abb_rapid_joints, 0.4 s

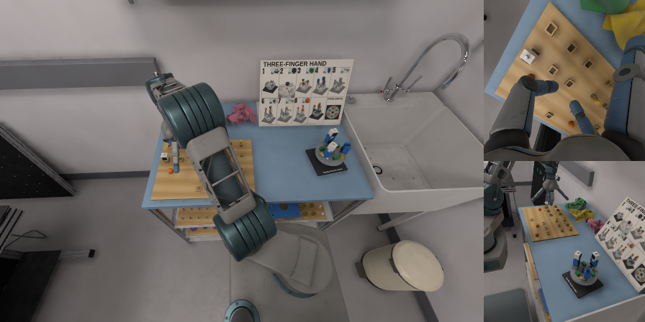R joints -66 34 33 87 1 61 126, 500 378 112, 0 -1 -100, -8 -100 1, 36, tips 0 -28 157, 124 0 138, 0 28 157, -124 0 138. Torso joints 591. Base. Head -2 57. Camera 10 161 731, 55 -2 -83, -3 -100 0
MoveAbsJ [-65.8,34.2,32.5,87.4,0.7,60.5,125.5], vmax, fine, tool0;
g_MoveTo 36.3;
Set_thumb [0.0,-27.6,157.2];
Set_index [123.8,0.0,138.4];
Set_middle [0.0,27.7,157.1];
Set_ring [-123.9,0.0,138.3];
Set_torso [591.4];
Set_base [0.0,0.0,0.0];
Set_head [-1.9,56.6];

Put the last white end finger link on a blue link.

MoveAbsJ [-64.8,23.9,44.9,70.5,0.8,64.3,130.3], vmax, fine, tool0;
g_MoveTo 36.8;
Set_thumb [0.0,-28.3,157.2];
Set_index [123.1,0.0,138.7];
Set_middle [0.0,27.8,157.0];
Set_ring [-124.1,0.0,138.0];
Set_base [0.1,0.0,0.0];
Set_head [-2.0,56.5];
